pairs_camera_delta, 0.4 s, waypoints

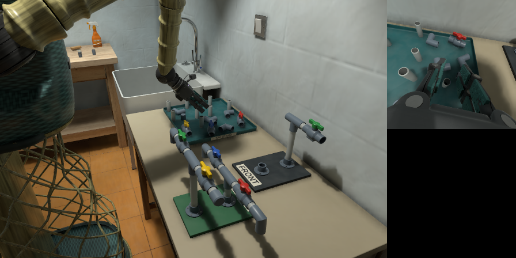R 41 -112 1305, 71 56 43, 15 48 -87, 35. Base. Camera 653, -2 -88 -48

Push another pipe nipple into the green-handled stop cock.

position x=+4 y=+51 z=+28 rotation rx=-0.4 ry=+0.4 rz=-0.6 | base forward=+0 left=+0 turn_left=+0.0
